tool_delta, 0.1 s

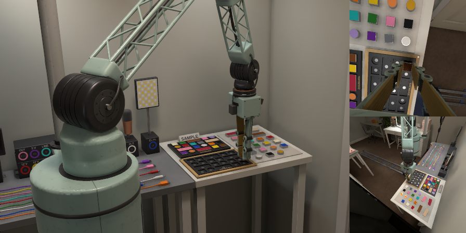R 246 741 1725, 0 100 0, 36 0 -93, 27. Base. Camera 795, -1 32 95, 100 4 0

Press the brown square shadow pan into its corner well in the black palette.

R500500508500500500491 B500500500
